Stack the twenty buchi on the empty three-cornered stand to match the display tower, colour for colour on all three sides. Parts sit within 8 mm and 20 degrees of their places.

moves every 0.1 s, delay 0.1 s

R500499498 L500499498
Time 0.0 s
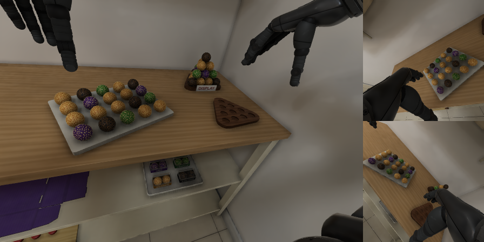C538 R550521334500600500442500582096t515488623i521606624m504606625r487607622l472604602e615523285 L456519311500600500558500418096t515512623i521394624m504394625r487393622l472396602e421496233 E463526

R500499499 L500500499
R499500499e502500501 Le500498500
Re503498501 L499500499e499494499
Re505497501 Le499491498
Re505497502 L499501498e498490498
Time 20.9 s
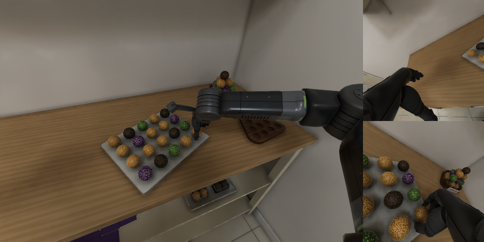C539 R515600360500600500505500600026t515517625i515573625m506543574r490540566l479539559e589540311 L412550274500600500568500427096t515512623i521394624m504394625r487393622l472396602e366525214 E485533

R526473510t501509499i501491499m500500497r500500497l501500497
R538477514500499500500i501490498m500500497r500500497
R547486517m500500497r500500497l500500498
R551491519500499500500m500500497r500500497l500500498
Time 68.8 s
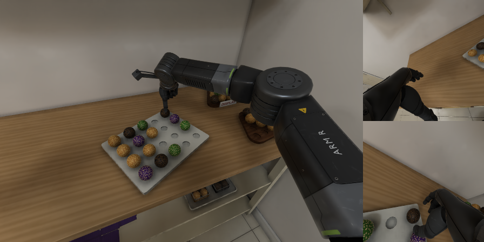C539 R482590392500600500489500599039t515509625i515584626m507543574r490541566l479539559e548537319 L412550274500600500568500427096t515512623i521394624m504394625r487393622l472396602e367525214 E485533

hold
R502499499
R502501499t500502500i500498500
R502512499t500504500i500496500
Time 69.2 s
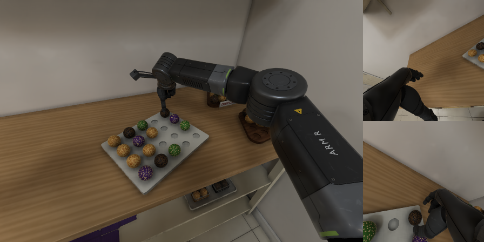C539 R481590392500600500488500599039t515509625i515584626m507543574r490541566l479539559e547538319 L412550274500600500568500427096t515512623i521394624m504394625r487393622l472396602e367525214 E485533

R501524499i500496500
R501526500t500504500i500495500
R501519500t500503500i500495500
R501510499t500503500i500495500
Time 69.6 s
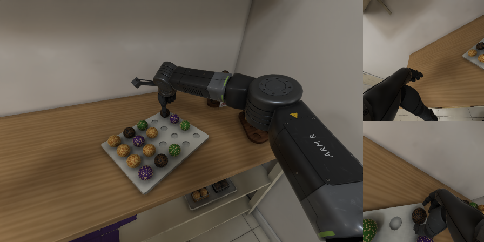C539 R481598392501600500488500599033t515513625i515580626m507543574r490541566l479539559e547542320 L412550274500600500568500427096t515512623i521394624m504394625r487393622l472396602e367525214 E485533

Rt500504500i500495500
Rt500504500i500494500
Rt500504500i500494500
Rt500502499i500497499
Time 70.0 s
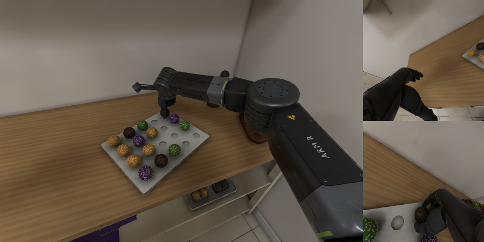C539 R481601392500600500488500599027t515516625i515574626m507543574r490541566l479539559e547543320 L412550274500600500568500427096t515512623i521394624m504394625r487393622l472396602e367525214 E485533

Rt500507499i501494499m500500498r500500499l500500499
R502499499t500509499i501492498m500500497r500500497l500500497
R503499499m500500497
Rt501509499i501491498m500500497r500500497l501500497
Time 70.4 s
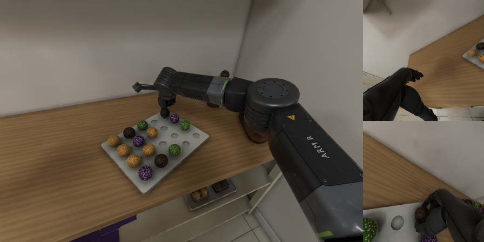C539 R481601392500600500488500599025t515517624i515572625m507543572r490541564l479539558e548543320 L412550274500600500568500427096t515512623i521394624m504394625r487393622l472396602e367525214 E485533

Rt500509499m500500497r500500497
Rm500500497l501501498
Rm500500497r500500497l500500498
R502494499
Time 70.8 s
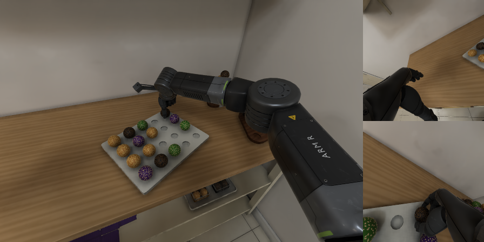C539 R481601392500600500488500599024t515518624i516571625m507543568r490540561l479540555e548543320 L412550274500600500568500427096t515512623i521394624m504394625r487393622l472396602e367525214 E485533

R503486499m500500497r500501497l500500498e501492499
R510478499e509487498
R523472497e521483498
R538475495500501501500t501509499m500501498r499501498l500501499e537483496
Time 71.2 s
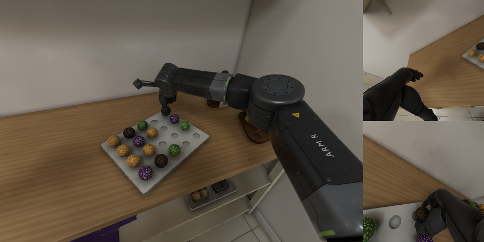C539 R484595392501600500488500599024t515518624i516571625m507543565r490541557l479540552e553538319 L412550274500600500568500427096t515512623i521394624m504394625r487393622l472396602e367525214 E485533

R550482495
R558490494500502500500
R559494494m500501499r500501499l500501499
R558496494500502500500e547497486
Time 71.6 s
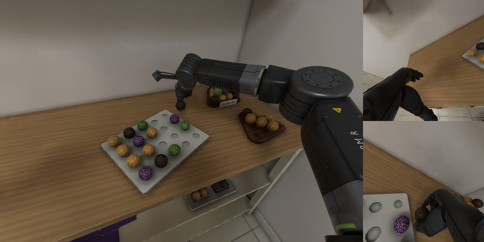C539 R502589390500600500490500600025t515518624i516571625m507544563r490542556l478541551e568535317 L412550274500600500568500427096t515512623i521394624m504394625r487393622l472396602e366525214 E485533

R558497494
R558496493499501500500
R558497493499501500500
R558496494500502500500
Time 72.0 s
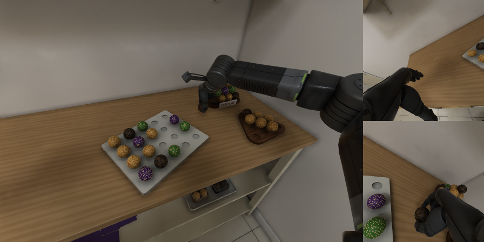C539 R529589387500600500492500600025t515518624i516571625m507545562r490543556l478542551e592537308 L412550274500600500568500427096t515512623i521394624m504394625r487393622l472396602e366525215 E485533

R558496494500502500500e536503477
R558496494
R558495494500501500500
R557496493499502500500
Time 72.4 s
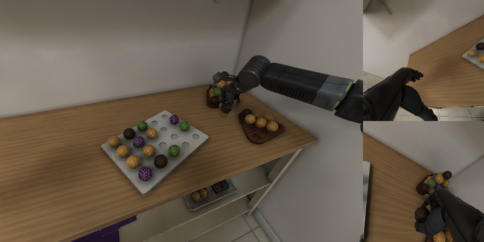C539 R550588386500600501494499600025t515518624i516571625m507545562r490543556l478542551e603538300 L412550274500600500568500427096t515512623i521394624m504394625r487393622l472396602e366525215 E485533

R557496494
R558496494500502499500
R557496494
R556496493500502500500
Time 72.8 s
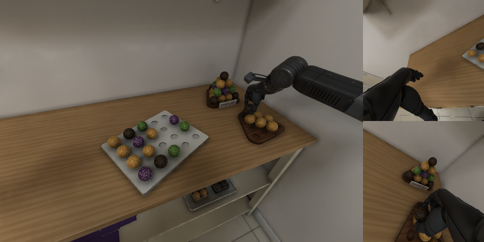C539 R574587383500600500497500600025t515518624i516571625m507545562r490543556l478542551e614543290 L412550274500600500568500427096t515512623i521394624m504394625r487393622l472396602e366525215 E485533

R557498493
R554504494500502500500
R548515495
R536524496500502499500
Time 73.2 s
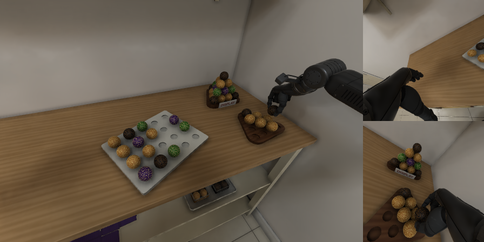C539 R598587381500600500499500600025t515518624i516571625m507545562r490543556l478542551e621546281 L412550274500600500568500427096t515512623i521394624m504394625r487393622l472396602e366526215 E485533

R521529498
R509526499
R502517499
R499508499e501499500
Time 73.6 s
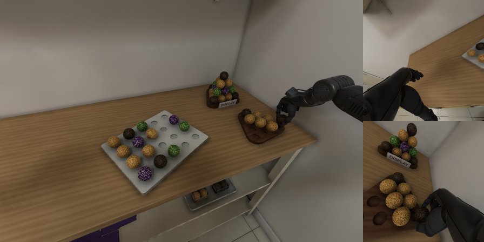C539 R609598380500600500501500600025t515518624i516571625m507545562r490543556l478542551e623550278 L412550274500600500568500427096t515512623i521394624m504394625r487393622l472396602e365525215 E485533

Re501496500
hold
R499498500
hold
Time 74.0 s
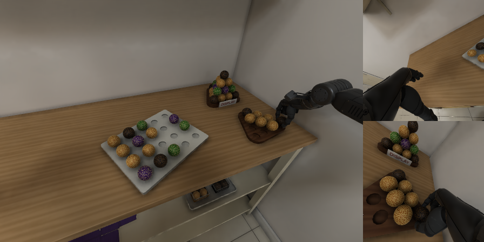C539 R609600379500600500501500600025t515518624i516571625m507545562r490543556l478542551e623548278 L412550274500600500568500427096t515512623i521394624m504394625r487393622l472396602e366525215 E485533

R498501500t501505499i500496499
R496504500500500501500t500501500i500499500
R495504500t500499500i500501500
Rt500498500i501501500
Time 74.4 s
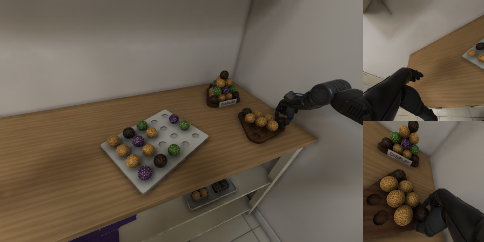C539 R608601379500600500501500600026t516518624i515572625m507545562r490543556l478542551e623548278 L412549274500600500568500427096t515512623i521394624m504394625r487393622l472396602e366525215 E485533

Rt500498500i500502500
Rt500497500i500503500
R499494499t500493500i500509500m500499504r500499504l500499503
R499487499i500509500m500498507
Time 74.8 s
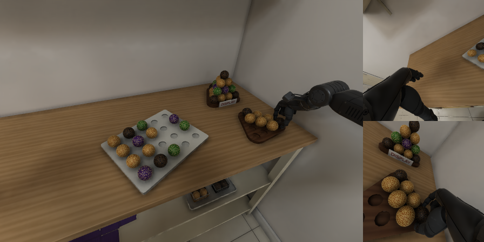C539 R608601379499600500501500600030t515515625i516575625m507545562r490543556l478542551e623548278 L412550274500600500568500427096t515512623i521394624m504394625r487393622l472396602e366525215 E485533

R491478498500498500500t500496500m500499508r500498506l501498506
R479473496500494499500m499500506r500499504l500500503
R464475494500489499500m499500505r500500504l500500503
R453483493500485500500m500500503r500501503
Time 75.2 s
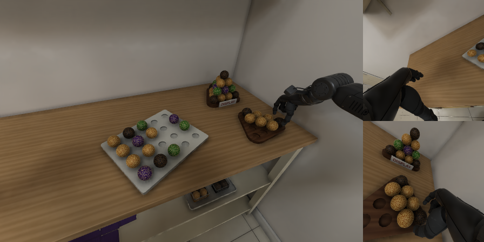C539 R604594379500600500497500600039t515509625i516583625m506543571r490540562l478540556e623547278 L412549274500600500568500427096t515512623i521394624m504394625r487393622l472396602e366525215 E485533

R446491491500483500500r500500502l500500502
R443496491500483500500r500500502l501500501
R443497491500483500500t500501500r500499501e493494512
R444497491500482501500r500499501l501499501e491493514
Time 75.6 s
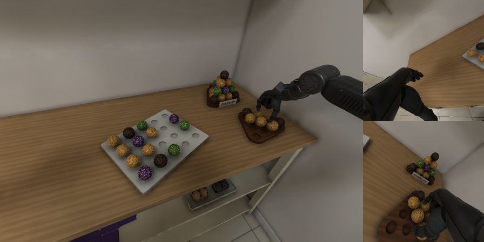C539 R583589375500600500475500597040t515509625i516583625m506543574r490541565l478540558e621546281 L412550274500600500568500427096t515512623i521394624m504394625r487393622l472396602e366525215 E485533

R444497491500482501500e488493517
R444498491500483500500e486493518
R443497490500483500500e484492520
R444497490500483500500
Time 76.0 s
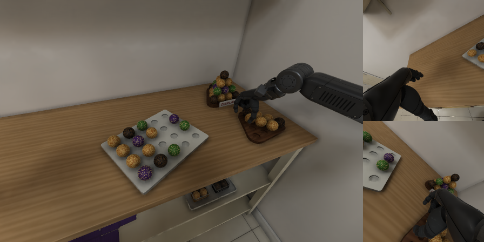C539 R556589372500600501448500586039t515509625i516583625m506543574r490540566l479539559e615542290 L412550274500600500568500427096t515512623i521394624m504394625r487393622l472396602e366525215 E485533

R444498490499483501500
R444497491500482501500
R444497491500483500500e475494523
R444497491500483500500e472493523
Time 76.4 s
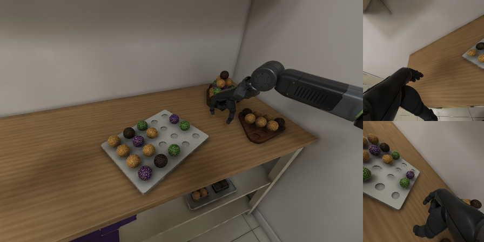C539 R536588368500600500431500572039t515509625i516583625m506543574r490540566l479539559e608541297 L412550274500600500568500427096t515512623i521394624m504394625r487393622l472396602e366525215 E485533

R444497491500483500500e469495523
R445497491500483501500e468498522
R444497490500482501500e464499522
R445498490500482500500e461499521
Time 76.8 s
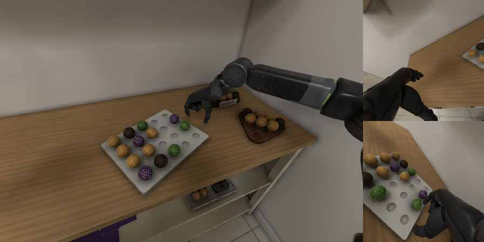C539 R512587365500600500415500552039t515509625i516583625m506543574r490540566l479539559e595538307 L412549274500600500568500427096t515512623i521394624m504394625r487393622l472396602e366525214 E485533

R445497491501483500500
R445499491500483501500
R447500491500483501500
R454502491500483500500e457506512
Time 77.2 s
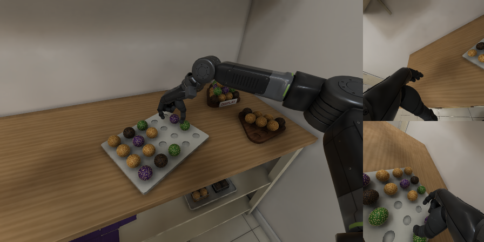C539 R488586361500600500404500529039t515509625i516583625m506543574r490540566l479539559e578539315 L412550274500600500568500427096t515512623i521394624m504394625r487393622l472396602e366525214 E485533

R464505493501485500500e465506508
R477508495501489501500
R489509497500494501500
R497503499
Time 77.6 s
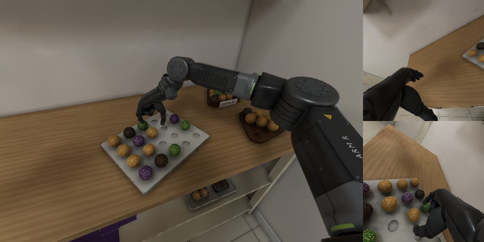C539 R472589358500600500400500508039t515509625i516583625m506543574r490540566l479539559e563542319 L412550274500600500568500427096t515512623i521394624m504394625r487393622l472396602e367525214 E485533

hold
hold
R501499500
hold
hold
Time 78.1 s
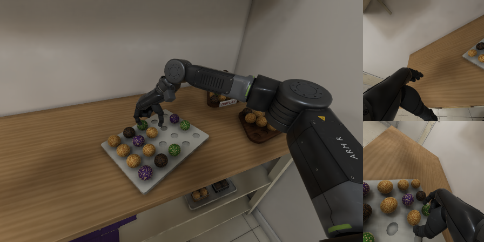C539 R471590358500600500400500506039t515509625i516583625m506543574r490540566l479539559e562543320 L412549274500600500568500427096t515512623i521394624m504394625r487393622l472396602e366525214 E485533

R502513499t500504500i500495500
R502525499
R502528499t500504500i500495500
R501519499t499504500i499495500
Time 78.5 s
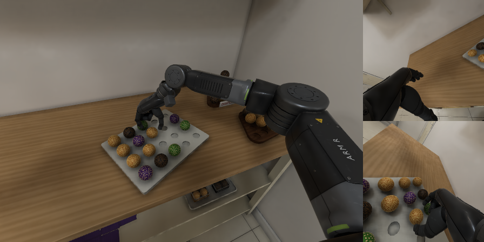C539 R471596358500600500400500506034t515512625i516580625m506543574r490540566l479539559e562546320 L412549274500600500568500427096t515512623i521394624m504394625r487393622l472396602e366525214 E485533

R501510499
Rt500504500i500496500
R501499499t500504500i500495500
Rt500499500
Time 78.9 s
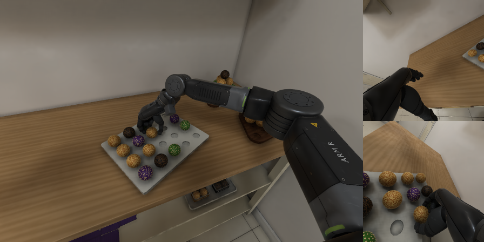C539 R471601358500600500400500506028t515515625i515575625m506543574r490540566l479539559e562549320 L412549274500600500568500427096t515512623i521394624m504394625r487393622l472396602e366525214 E485533

R501498499t500502500i500499500
R502490499t501507499i501495499m500500499r500501498l500500499e501492499
R505482500t501511499i501493499m500500497r500500497l500500497
R516475501500501500500t501509499r500500497l501500497
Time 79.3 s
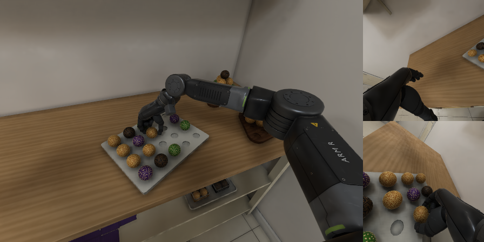C539 R472599358500600500400500506026t515517625i515573625m507543573r490540565l479539558e563547320 L412550274500600500568500427096t515512623i521394624m504394625r487393622l472396602e366525214 E485533

R529475501500503500500t501510499i501491499m500500497r500500497
R543479503500505500500t500509499m500500497r500500497l501501498
R553488503500506500500m500500497r500500497l500500498e543493488
R557494504500506500500i501491498m500500497r500500497l500500498e546496484
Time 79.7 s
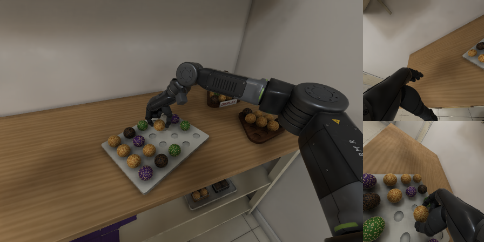C539 R482591359500600500400500510025t515518625i515572626m507544570r490540562l479540556e572544318 L412550274500600500568500427096t515512623i521394624m504394625r487393622l472396602e367525214 E485533

R557497504500506500500m500500497r500501497l500500498e543500483
R556498504500506500500e539502482
R557498504499507500500m500500497r500501498l500501498e538504480
R556498503499506500500e536504478
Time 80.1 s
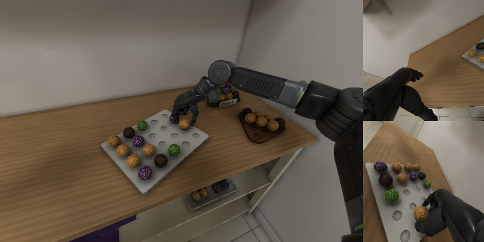C539 R506590361500600501402500519024t515518625i515572625m507544566r490541558l479540553e590544310 L412550274500600500568500427096t515512623i521394624m504394625r487393622l472396602e366525214 E485533

R557499503500506499500e533505478
R556497503500506499500m500501499r499501499l500501499e530503477
R557498503500507500500e528502476
R556497504500507500500
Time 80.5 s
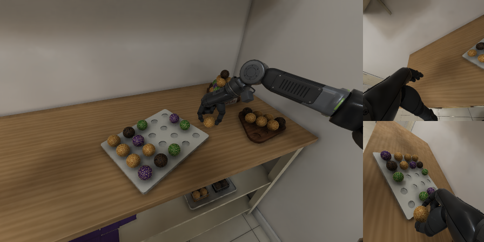C539 R532589363500600500404500529025t515518625i515572625m507544563r490542557l478541551e608545298 L412549274500600500568500427096t515512623i521394624m504394625r487393622l472396602e366525214 E485533

R556499504500506500500r500501499
R556499504499506500500
R555498504499506499500
R556498504500506499500
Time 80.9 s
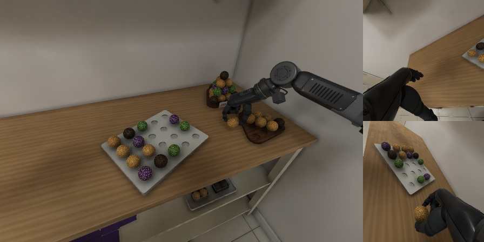C539 R556589365499600500408499538025t515518625i515572625m507545563r490542556l478542551e616548290 L412550274500600500568500427096t515512623i521394624m504394625r487393622l472396602e366525215 E485533

R555499503500506500500
R554504503500507500500
R549510503500506499500
R536518503500505499500
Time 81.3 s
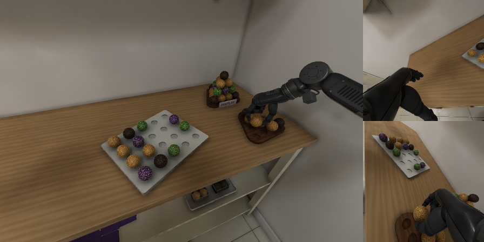C539 R576590366499600500411499546025t515518625i515572625m507545563r490543556l478542551e619550284 L412550274500600500568500427096t515512623i521394624m504394625r487393622l472396602e366525215 E485533

R521523502500504500500e504502494
R509519501
R503512500
R499505499500501499500
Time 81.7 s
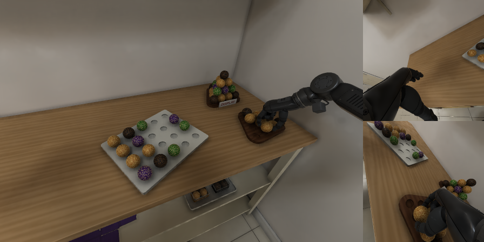C539 R587599367499600500414499551025t515518625i515572625m507545563r490543556l478542551e621551282 L412550274500600500568500427096t515512623i521394624m504394625r487393622l472396602e366525214 E485533

hold
hold
hold
Rt502509499r500501500
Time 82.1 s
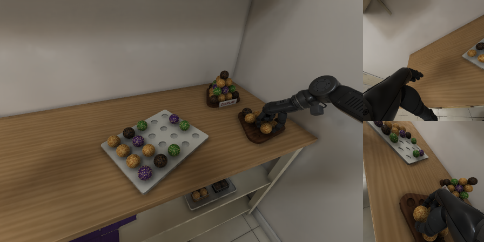C539 R587600367500600500414500551025t515518625i515572625m507545563r490543556l478542551e621551281 L412550274500600500568500427096t515512623i521394624m504394625r487393622l472396602e366525215 E485533

hold
R498498499
hold
hold
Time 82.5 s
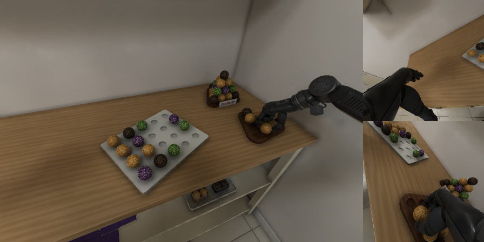C539 R587600367500600500414500551025t516518625i515572625m507545563r490543556l478542551e621551281 L412550274500600500568500427096t515512623i521394624m504394625r487393622l472396602e366525215 E485533

R499499500
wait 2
R500502500t500505499i500496499
R500504501t500499500i500499500
R500504501i500501500
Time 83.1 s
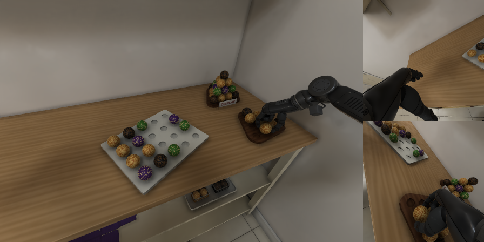C539 R587600367500600500414500551026t516518625i515572625m507545563r490543556l478542551e621551282 L412550274500600500568500427096t515512623i521394624m504394625r487393622l472396602e366525215 E485533

Rt500499500i500502500
Rt500498500i500502500
R499497499t500497500i500502500
R499490499t500493500i500508500m500499504r500498503l500499503
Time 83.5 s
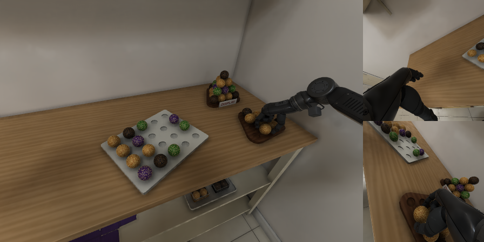C539 R587601367500600500414500551029t516515625i515575625m507545563r490543556l478542551e621551282 L412550274500600500568500427096t515512623i521394624m504394625r487393622l472396602e366525215 E485533

R498482499500499500500i500509500m500500506r500499503
R491472497500498500500m500500506r500498506l501498506
R482467494500496500500t499499500i500503500m500500506r500499504
R469471491500495500500m500499505l500500503
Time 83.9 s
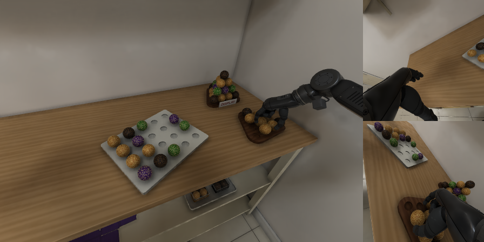C539 R585593367500600500413500550040t516509625i515583625m507544570r490541561l478539556e621550282 L412550274500600500568500427096t515512623i521394624m504394625r487393622l472396602e366525215 E485533

R457481488500494500500r500500502l500500502
R449491486500493500500r500500502
R447497485500493500500r500500502e495496507
R446501484500493500500r500500502l501500501e493494510
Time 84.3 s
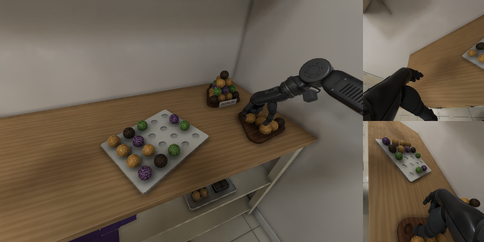C539 R567587362500600500409500541039t515509625i515584625m507543574r490541564l478539558e620549284 L412550274500600500568500427096t515512623i521394624m504394625r487393622l472396602e366525215 E485533

R447501484500493500500
R447502484500493501500
R447500485500493501500
R447501485500493500500r500499501
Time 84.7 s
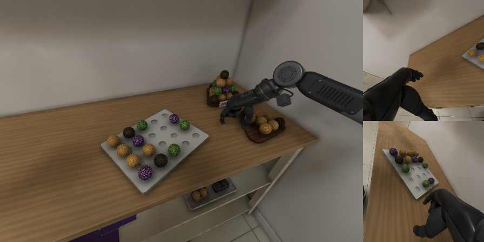C539 R545587355500600500405500532039t515509625i515584625m507543574r490541565l479539559e616547289 L412549274500600500568500427096t515512623i521394624m504394625r487393622l472396602e366525215 E485533

R447502485500493500500e480493521
R446501484500493501500
R447501485500493501500
R447502484500493500500
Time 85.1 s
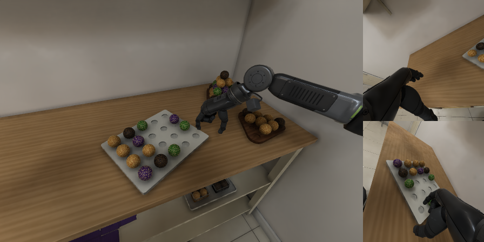C539 R519588349500600500402500521039t515509625i515584625m507543574r490540566l479539559e605545300 L412550274500600500568500427096t515512623i521394624m504394625r487393622l472396602e366525215 E485533

R448501485500493500500e469494523
R448501485501493500500e469494521
R448501485501493501500e464493521
R447501484500493501500
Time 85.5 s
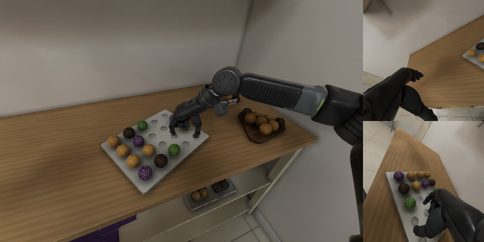C539 R500589343501600500401501512039t515509625i515584625m507543574r490540566l479539559e595543307 L412550274500600500568500427096t515512623i521394624m504394625r487393622l472396602e366525214 E485533

R449500485500493501500
R454502485500493500500
R459501487500493500500
R469500490500495501500e473498508
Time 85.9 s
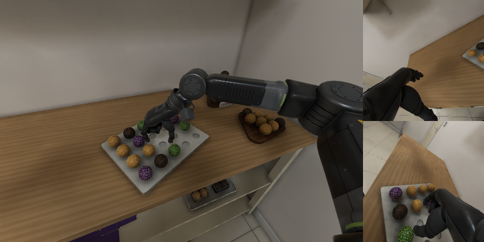C539 R479590338501600500400501501039t515509625i515584625m507543574r490540566l479539559e579542315 L412550274500600500568500427096t515512623i521394624m504394625r487393622l472396602e366525215 E485533

R479500493500496501500
R491499497
hold
hold
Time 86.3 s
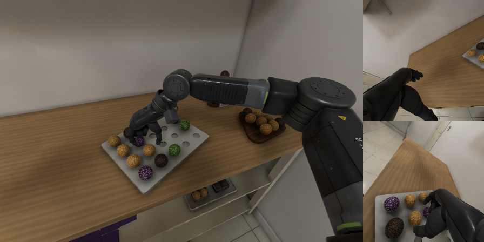C539 R471590335500600500400500497039t515509625i515584625m507543574r490540566l479539559e570541318 L412550274500600500568500427096t515512623i521394624m504394625r487393622l472396602e367525214 E485533

R501499499
hold
R501499499
R502499499
hold
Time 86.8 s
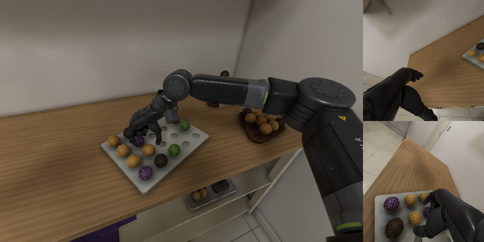C539 R471590335500600500400500497039t515509625i515584625m507543574r490540566l479539559e570541318 L412550274500600500568500427096t515512623i521394624m504394625r487393622l472396602e366525214 E485533

R502499499
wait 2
R502512498t500503500i500495500
R502525498
R502527499t500503500i500495500
